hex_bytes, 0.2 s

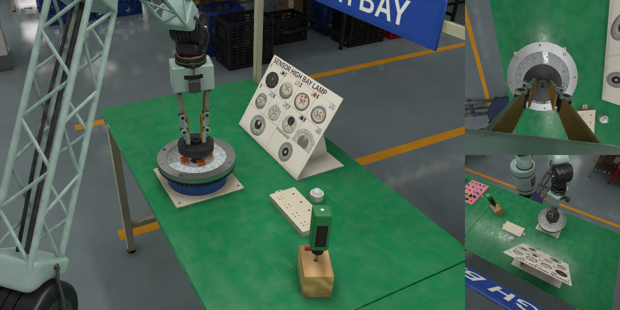R -120 741 1265, 0 100 0, 98 0 22, 34. Camera 913, 0 54 84, 100 1 0

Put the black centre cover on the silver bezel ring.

80780283C800800800DBB
